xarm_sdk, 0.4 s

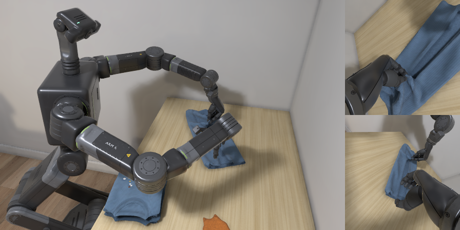R 558 -170 102, 0 1 -100, 10 100 1, 47, tips 15 16 124, 21 78 125, 4 78 125, -12 78 121, -28 80 109. L 615 119 56, -39 9 -92, -89 20 40, 0, tips 14 -42 125, 22 -53 127, 4 -51 126, -13 -47 122, -28 -49 109. Base. Camera 300 -960 791, 9 84 -54, 99 -12 -1
right.set_servo_cartesian([557.9, -170.3, 101.7, 179.4, 0.2, 174.4])
right.set_gripper_position(413)
right.move_thumb(15.2, 15.9, 124.1)
right.move_index(20.7, 77.5, 125.1)
right.move_middle(4.0, 77.7, 125.3)
right.move_ring(-12.5, 78.4, 121.4)
right.move_little(-27.7, 80.2, 109.0)
left.set_servo_cartesian([614.6, 119.1, 56.0, 156.4, 0.1, -102.7])
left.set_gripper_position(0)
left.move_thumb(14.4, -42.1, 124.6)
left.move_index(22.3, -53.2, 126.5)
left.move_middle(3.5, -50.9, 125.9)
left.move_ring(-12.9, -46.8, 121.9)
left.move_little(-27.6, -48.9, 109.3)
base.move(0.0, 0.0, 0.0)

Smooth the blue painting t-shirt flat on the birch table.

right.set_servo_cartesian([557.8, -170.5, 101.7, 179.4, 0.2, 174.4])
right.set_gripper_position(412)
right.move_thumb(15.3, 15.8, 124.1)
right.move_index(20.7, 77.6, 125.0)
right.move_middle(4.0, 77.7, 125.2)
right.move_ring(-12.4, 78.4, 121.3)
right.move_little(-27.6, 80.6, 109.0)
left.set_servo_cartesian([628.0, 119.4, 43.5, 151.1, 0.2, -106.4])
left.set_gripper_position(3)
left.move_thumb(19.9, -79.7, 103.4)
left.move_index(18.8, -28.1, 114.1)
left.move_middle(4.9, -39.6, 119.9)
left.move_ring(-12.9, -46.7, 121.9)
left.move_little(-27.1, -48.9, 109.1)
base.move(0.2, 0.0, 0.0)
